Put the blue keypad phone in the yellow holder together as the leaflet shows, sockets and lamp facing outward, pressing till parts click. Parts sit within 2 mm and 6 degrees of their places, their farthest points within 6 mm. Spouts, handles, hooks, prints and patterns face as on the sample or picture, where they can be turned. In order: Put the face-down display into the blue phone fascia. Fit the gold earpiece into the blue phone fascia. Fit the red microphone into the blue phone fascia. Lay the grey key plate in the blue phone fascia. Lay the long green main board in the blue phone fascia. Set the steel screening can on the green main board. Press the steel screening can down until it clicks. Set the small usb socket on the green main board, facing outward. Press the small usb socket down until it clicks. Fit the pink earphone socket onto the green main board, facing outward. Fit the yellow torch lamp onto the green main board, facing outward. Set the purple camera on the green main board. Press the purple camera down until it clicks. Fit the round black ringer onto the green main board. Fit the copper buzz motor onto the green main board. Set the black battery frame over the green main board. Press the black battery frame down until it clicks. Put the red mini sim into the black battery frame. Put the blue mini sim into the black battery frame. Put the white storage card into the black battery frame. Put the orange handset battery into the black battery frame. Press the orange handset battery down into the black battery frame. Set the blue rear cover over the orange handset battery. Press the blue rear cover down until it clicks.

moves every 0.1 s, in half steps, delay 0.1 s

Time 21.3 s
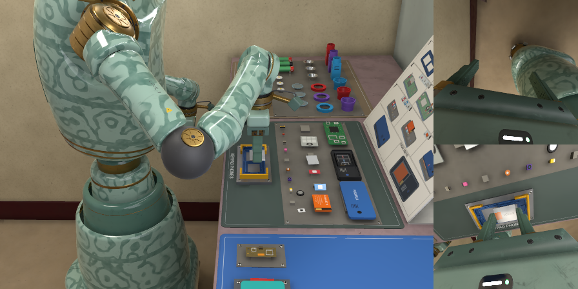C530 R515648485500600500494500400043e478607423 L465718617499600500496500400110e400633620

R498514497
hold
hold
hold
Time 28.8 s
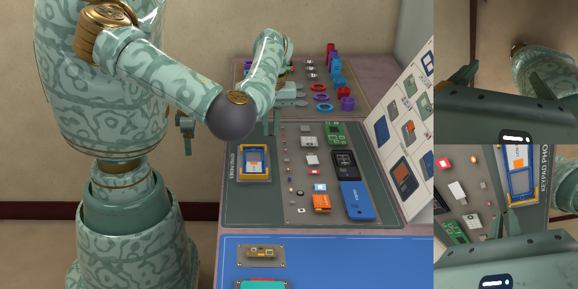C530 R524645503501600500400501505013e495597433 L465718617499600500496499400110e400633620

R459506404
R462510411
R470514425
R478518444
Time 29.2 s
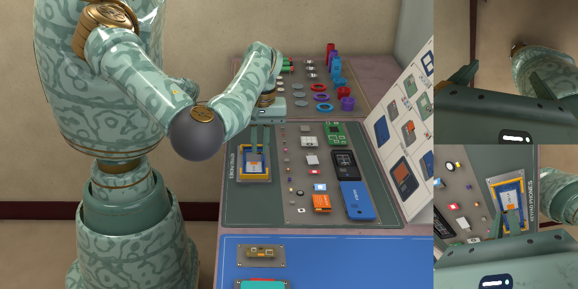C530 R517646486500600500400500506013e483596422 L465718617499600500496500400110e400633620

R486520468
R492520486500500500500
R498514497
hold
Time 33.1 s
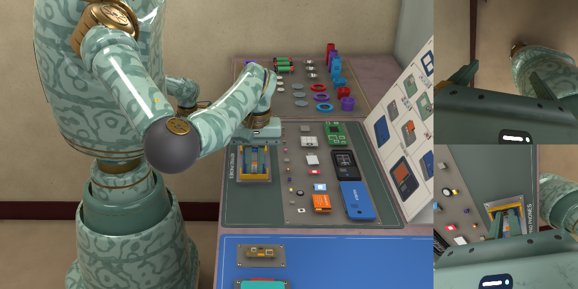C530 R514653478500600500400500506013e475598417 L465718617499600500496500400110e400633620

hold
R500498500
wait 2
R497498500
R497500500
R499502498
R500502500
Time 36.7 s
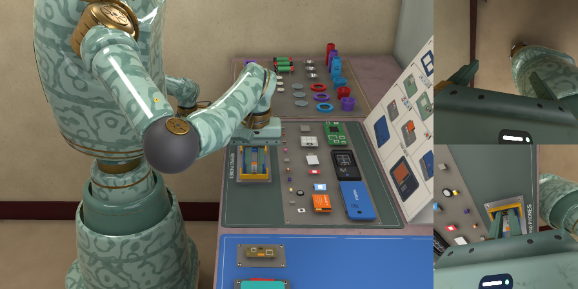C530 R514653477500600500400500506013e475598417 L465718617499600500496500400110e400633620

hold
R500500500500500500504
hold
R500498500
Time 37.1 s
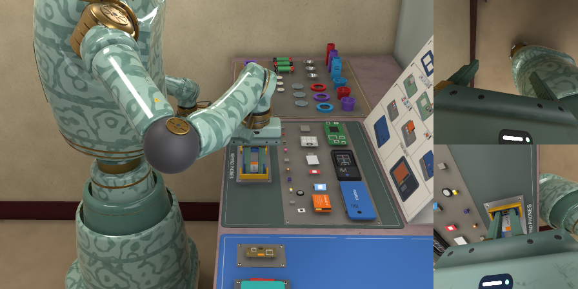C530 R514653478500600500400500506017e475598417 L465718617499600500496500400110e400633620

R500494500
R501484502
R503472508
R512470526
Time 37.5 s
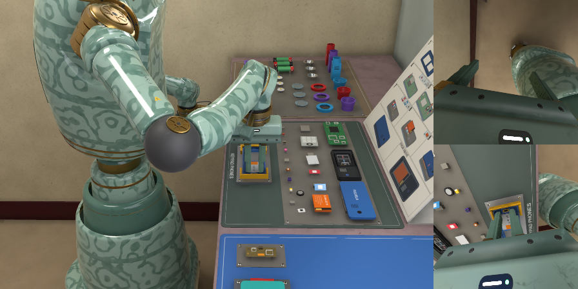C530 R514651478500600500400500506017e475597417 L465718617499600500496500400110e400633620

R528474554
R540480578
R546486590
R547492594e575512581
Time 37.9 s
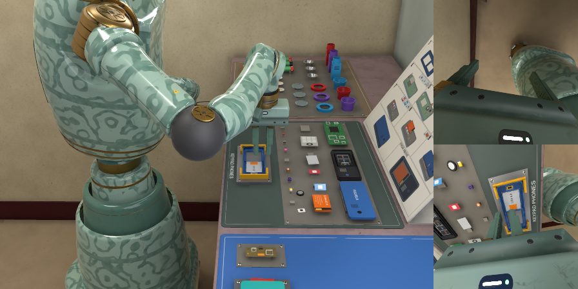C530 R520646490500600500400500506017e486596424 L465718617499600500496500400110e400633620

R546498593e566514586
R546504593e557512587
R544508587e546510586
R537512577e533512575
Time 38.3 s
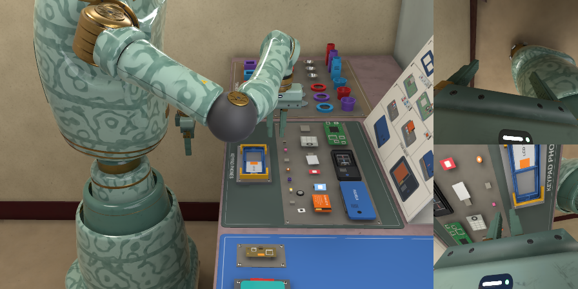C530 R530646509499600499400499506017e500598441 L466718617499600500496500400110e399633620

R529516560e522516561
R520520540
R511524519
R505518506
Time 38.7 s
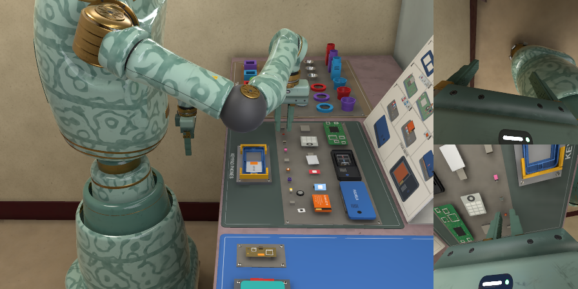C530 R536650520499600499400499506017e506601455 L466718617499600500496500400110e399633620

hold
hold
R499500498
hold
hold
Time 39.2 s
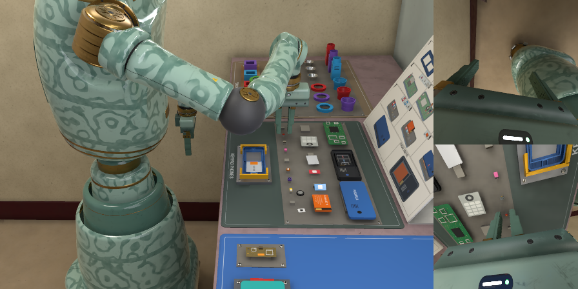C530 R536652521500600500400500506017e505603456 L465718617499600500496500400110e399633620

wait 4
R500504500
R500508500
R498510501
R498508501
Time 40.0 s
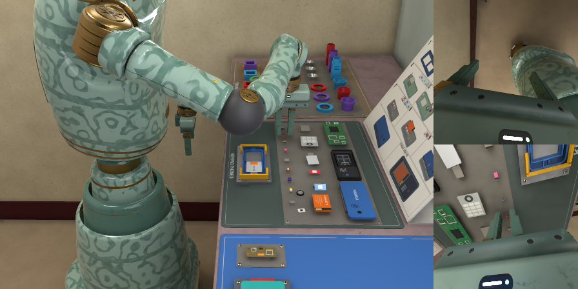C530 R536653521500600500400500506017e505603456 L466718617499600500496500400110e399633620

hold
R500502500
hold
hold
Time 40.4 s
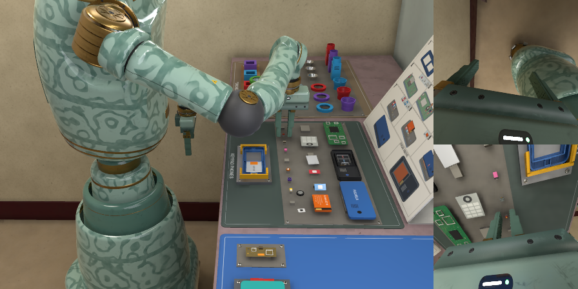C530 R536654521500600500400500506017e505604456 L465718617499600500496500400110e399633620

hold
R500500500500502500489
hold
hold
hold
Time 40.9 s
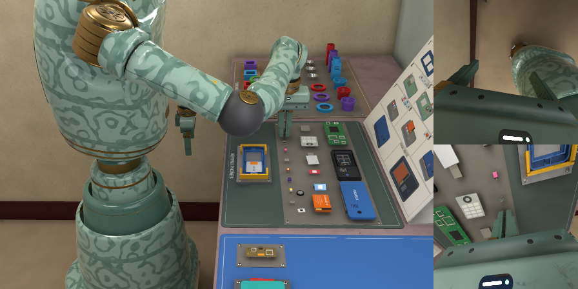C530 R536654521500600500400500507005e505604456 L465718617499600500496500400110e399633620

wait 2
R498494501
R497488500
R494476495
R485468486
R462466466
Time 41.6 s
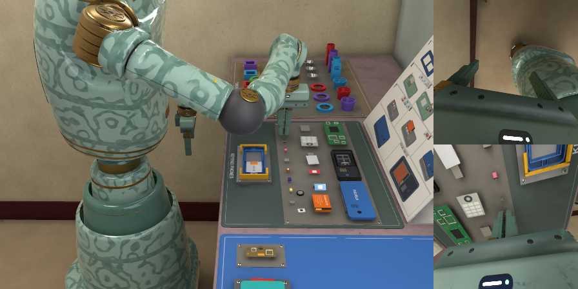C530 R536652520500600500400500507005e505602455 L466718617499600500496500400110e399633620

R442472446500498500500
R430484435
R428498436
R437512445e456510443
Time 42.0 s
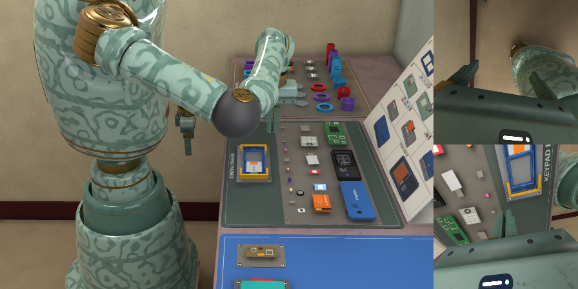C530 R526646511501600500400501506005e501598443 L465718617499600500496500400110e399633620

R454522457
R472526476
R488524491
R496514498
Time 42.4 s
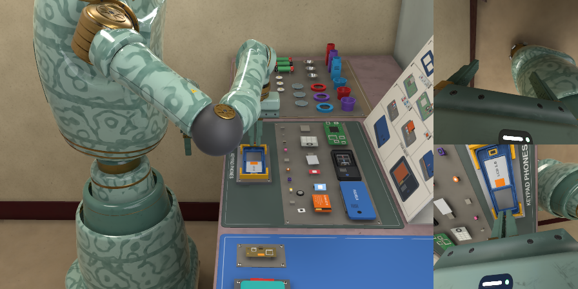C530 R515650502500600500400500506005e493602434 L465718617499600500496500400110e400633620

hold
R500500500
R500500500
hold
hold
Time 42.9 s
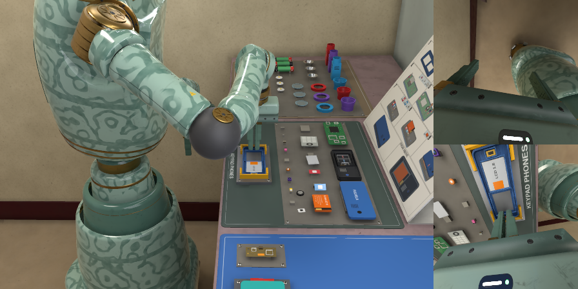C530 R515652502500600500400500506005e492602434 L465718617499600500496500400110e400633620

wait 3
R500502500
R498506501
R498508501
R500508500
hold
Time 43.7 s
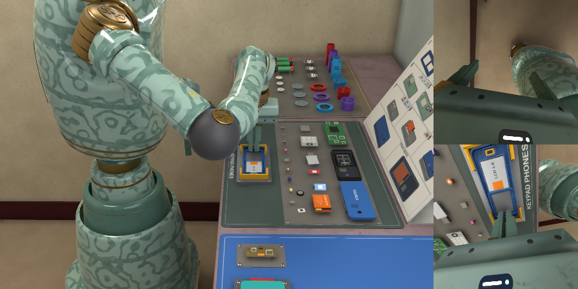C530 R515653502500600500400500506005e492603434 L465718617499600500496500400110e400633620

hold
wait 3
R500500500500500500505
hold
hold
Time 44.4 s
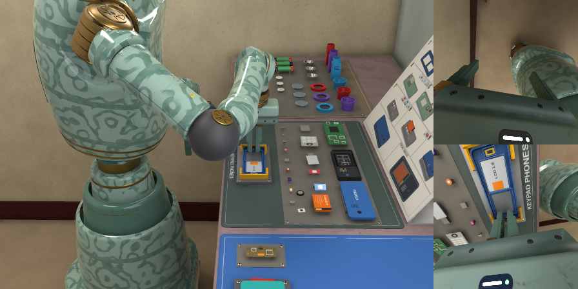C530 R515653502500600500400500506009e492603434 L465718617499600500496500400110e400633620

hold
R498498501
R498494501
R503484500500488500500
R507472500500466500500
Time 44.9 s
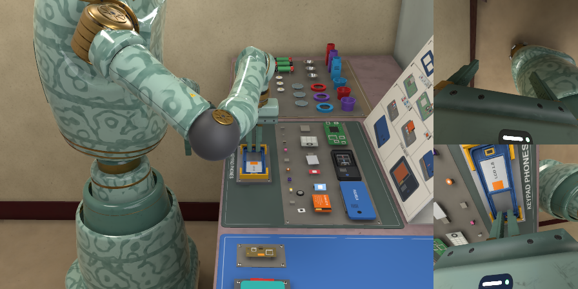C530 R515653502500600500400500506009e492603434 L465718617499600500496500400110e400633620

R528468507500442500540
R557470517500424500540
R582480524500414500540e530510547
R597488528500406500517e529520560
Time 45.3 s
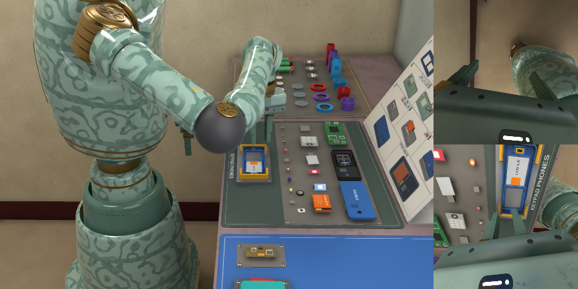C530 R523647504500600499408499462051e498601439 L465718617499600500496500400110e400633620

R597498528502404499500e526526565
R593504526502404499500e523526568
R580512521502410499500e516528565
R565520517500420497500
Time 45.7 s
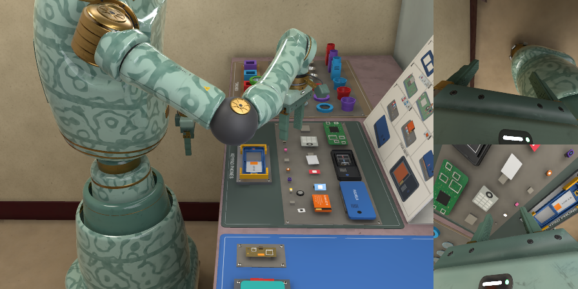C530 R541646509499600500446499416059e502605450 L465718617499600500496500400110e400633620

R541524512500438497500
R519524506500462497500
R506518501500482497500
R502510499
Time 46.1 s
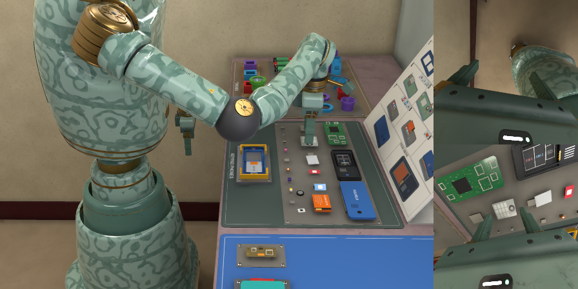C530 R551650511499600499488499401059e503609459 L465718617499600500496500400110e400633620

R500502500500498500500
hold
hold
hold
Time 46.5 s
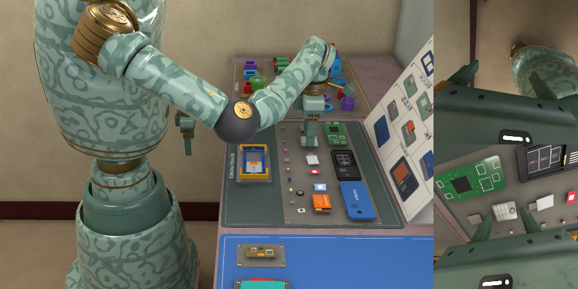C530 R551652511500600499491499400059e502610460 L465718617499600500496500400110e400633620

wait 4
R500504500
R503508500
R501510502
R500508500
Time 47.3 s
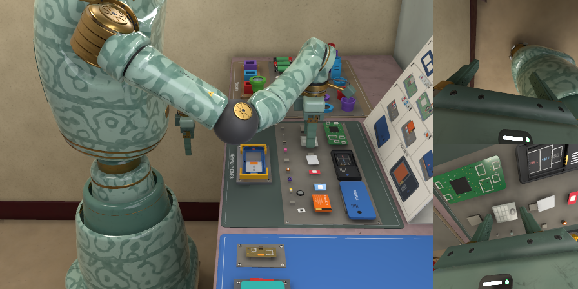C530 R551653511500600499491499400059e502611460 L465718617499600500496500400110e400633620

hold
R500502500
hold
hold
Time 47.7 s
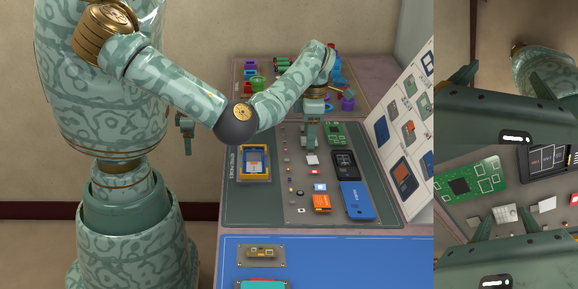C530 R551654512500600499491499400059e502611460 L465718617499600500496500400110e400633620

hold
R499498498500500500485
hold
hold
hold
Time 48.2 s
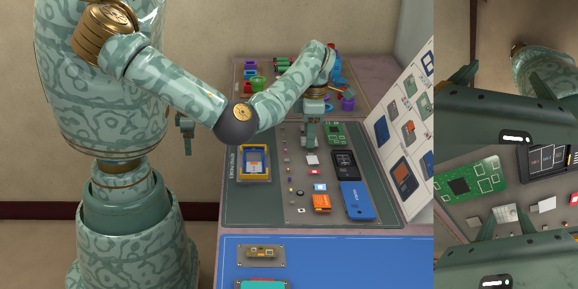C530 R551654511500600499491499400047e502611460 L465718617499600500496500400110e400633620

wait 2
R500494500
R498488501
R490478497
R478472491
R452470478
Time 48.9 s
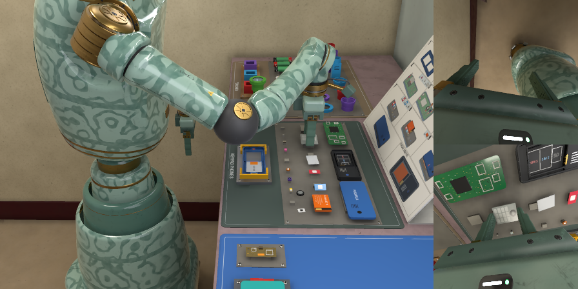C530 R550651511500600499491499400047e502609458 L466718617499600500496500400110e400633620

R426472467500498500500
R409480460
R402490458500498503500e461498427
R405500458500498503500
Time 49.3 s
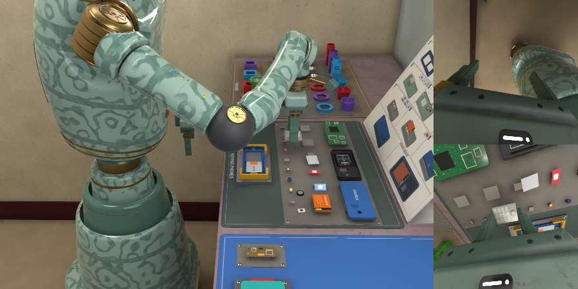C530 R537646506501600500492500400047e498607446 L465718617499600500496500400110e400633620

R409508460500498503500
R425514469500498503500
R442520476500498503500
R467524485
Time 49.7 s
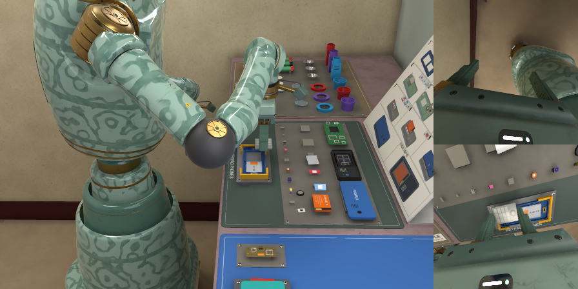C530 R518648497501600500494500400047e487609432 L465718617499600500496500400110e399633620

R485522493
R497514500
hold
R500500500
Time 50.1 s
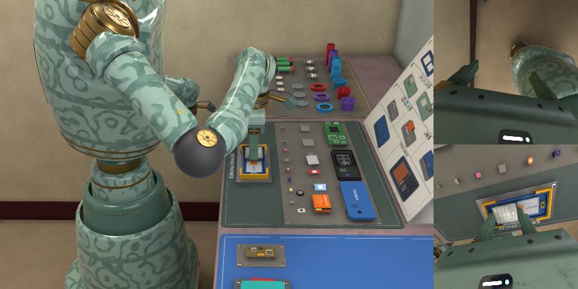C530 R515652496500600499494499400047e485610432 L465718617499600500496500400110e399633620

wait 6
R498502501
R498504501
R498508501
R500508500
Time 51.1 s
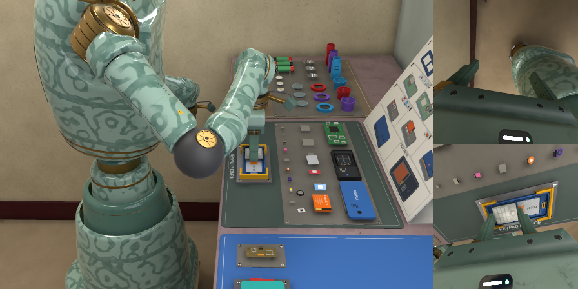C530 R515652496500600499494499400047e485611432 L465718617499600500496500400110e399633620

hold
hold
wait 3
R500502500500500500510
R500502500500500500504
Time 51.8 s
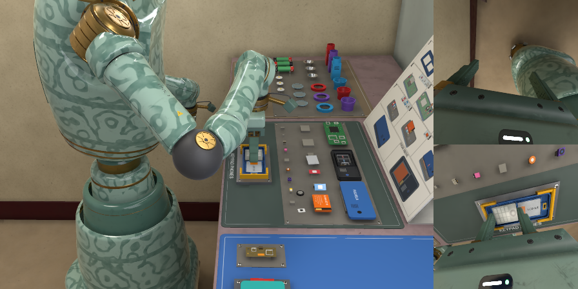C530 R515653496500600500494500400047e484612432 L465718617499600500496500400110e399633620

R498502504
R500500503
R499498498
R498494497
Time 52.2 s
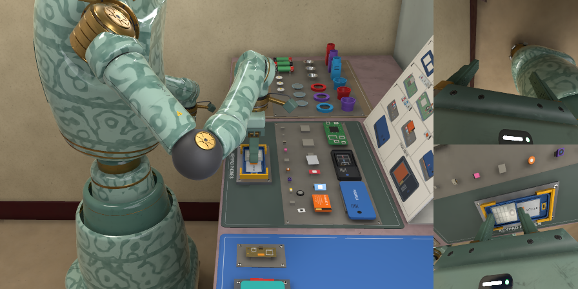C530 R515653496500600500494500400051e484612432 L465718617499600500496500400110e399633620

R499486498
R500476497
R502470493500498500467e506484495
R503466488
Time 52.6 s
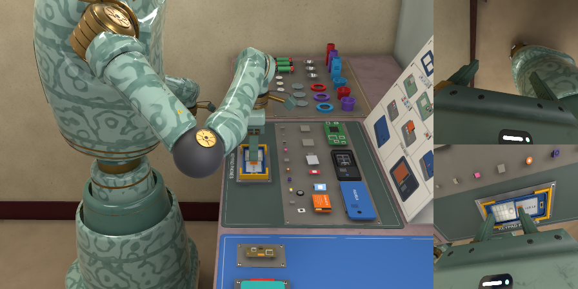C530 R515650495500600500494500400051e485609431 L465718617499600500496500400110e399633620

R503468488
R503476490
R502486493
R500494497
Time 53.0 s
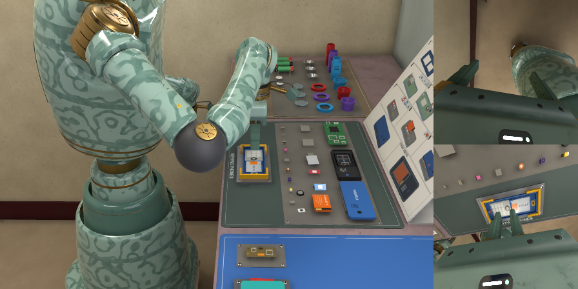C530 R515645493500600500495500400018e486605429 L465718617499600500496500400110e400633620

hold
hold
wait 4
R508492504
R522486509
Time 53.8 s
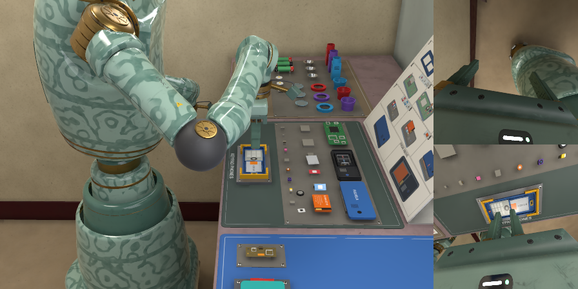C530 R515644493500600500495500400018e487605429 L465718617499600500496500400110e400633620

R549490519
R574500530
R592504537
R601504540e547512574
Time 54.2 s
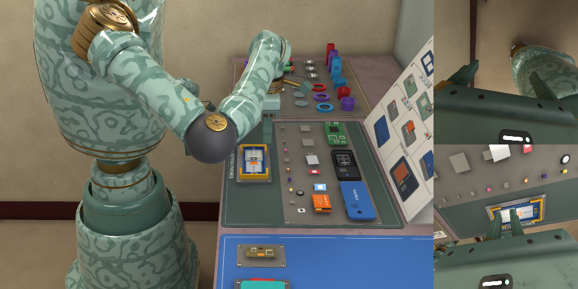C530 R525642496499600500495500400018e492604434 L465718617499600500496500400110e400633620

R601506540e542514581
R601508540e538512586
R601510540
R601510540
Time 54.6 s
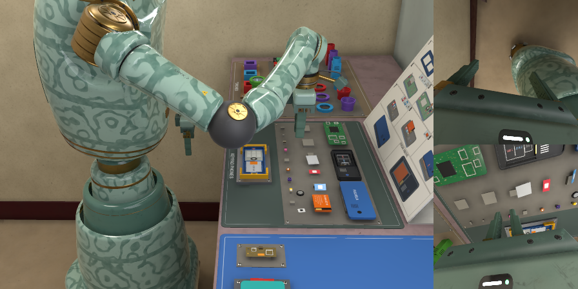C530 R545644504499600499495499400018e501606450 L466718617499600500496500400110e400633620

R596512539
R589514536
R574518530499500496500
R557520523
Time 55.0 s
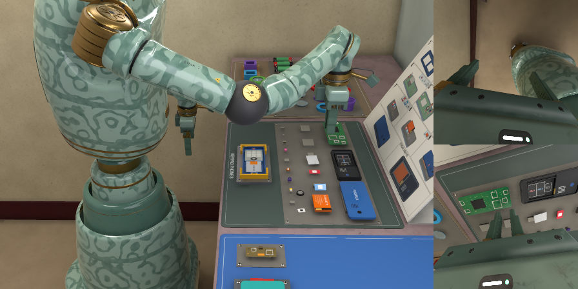C530 R567647513498600500495499400018e509602475 L466718617499600500496500400110e400633620

R534522512
R516520505
R504514499
hold
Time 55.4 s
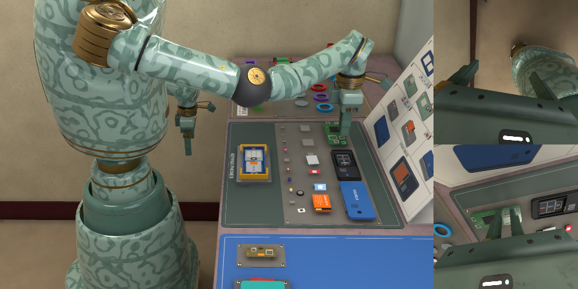C530 R573651515499600499495499400018e510600480 L466718617499600500496500400110e400633620

R500500500
hold
hold
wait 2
R491492504
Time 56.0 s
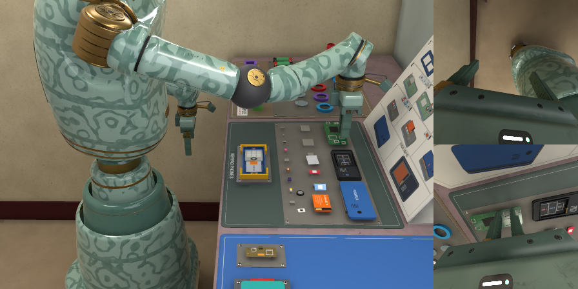C530 R573652515500600499495499400018e510601480 L465718617499600500496500400110e400633620

R480486510
R461482518
R449482525500500500522
R449484525
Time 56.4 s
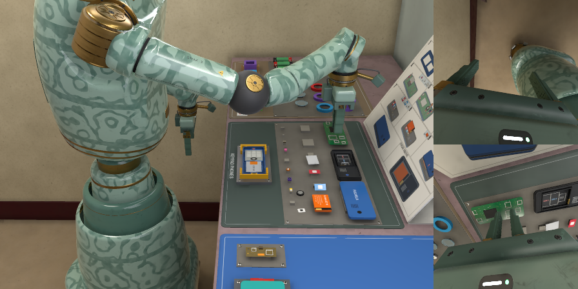C530 R567648519501600499495499400033e509604476 L465718617499600500496500400110e400633620

R455486520
R467490517
R478494511
R489496506
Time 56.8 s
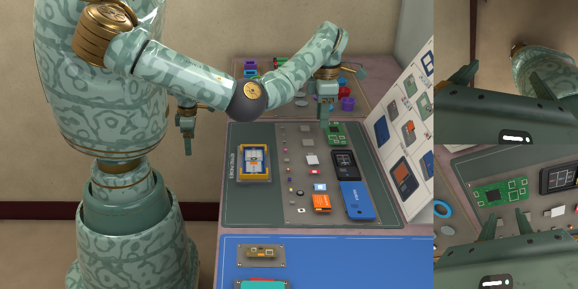C530 R560646522501600499495499400040e508606474 L465718617499600500496500400110e400633620

R496498501
hold
hold
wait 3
R500484500
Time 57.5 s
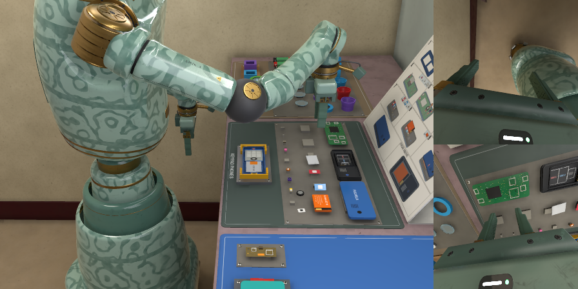C530 R559646522500600499495499400040e508606474 L465718617499600500496500400110e400633620

R506472498500500500478
R528468484
R549480472
R556504468500502500500
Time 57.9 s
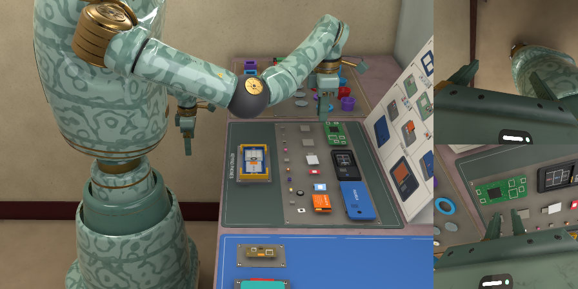C530 R562642521500600499495499400018e509603474 L465718617499600500496500400110e400633620

R551530472
R536544481
R519544489
R506536495
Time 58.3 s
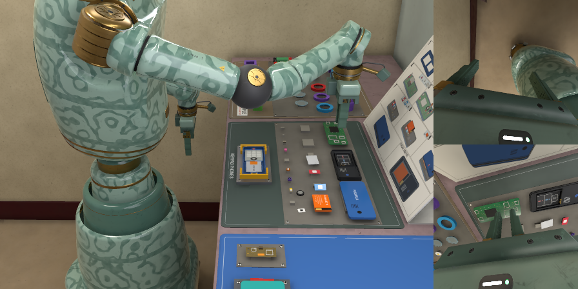C530 R572646515499600499494499400018e511600479 L466718617499600500496500400110e400633620

R502524499
R500512500
hold
hold
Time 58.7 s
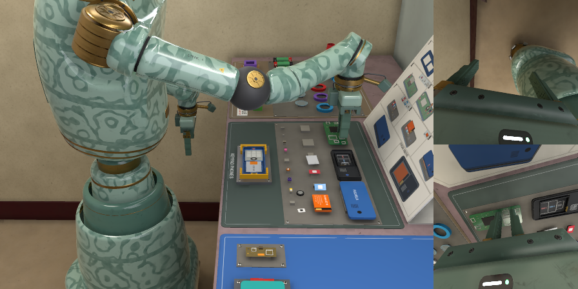C530 R573652515500600499494499400018e510602480 L465718617499600500496500400110e400633620

hold
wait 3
R497504500
R496508501
R497510500
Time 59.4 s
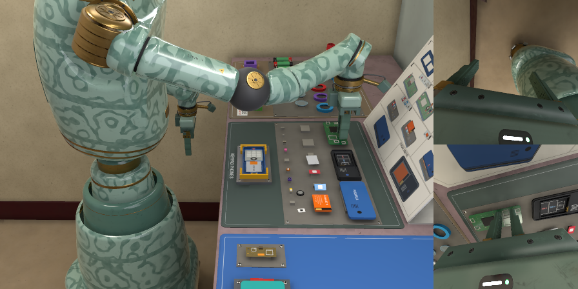C530 R572653515500600499494499400018e510602479 L465718617499600500496500400110e400633620

R500508500
R500506500
R498504501
hold
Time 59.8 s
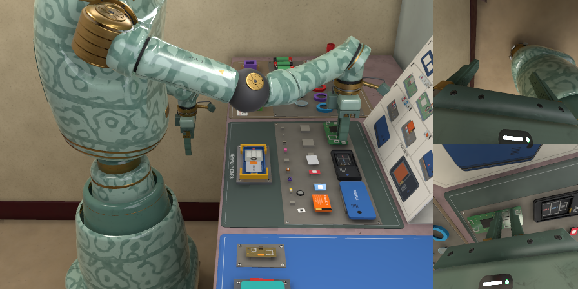C530 R572654515500600499494499400018e509603480 L465718617499600500496500400110e400633620

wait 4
R500500500
hold
R500498500
hold
hold
R499498498500500500491
hold
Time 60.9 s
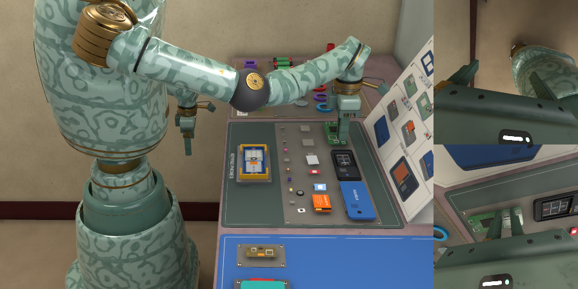C530 R572654515500600499494499400018e509603480 L466718617499600500496500400110e400633620

hold
R500500500
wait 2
R500494500
R497488500
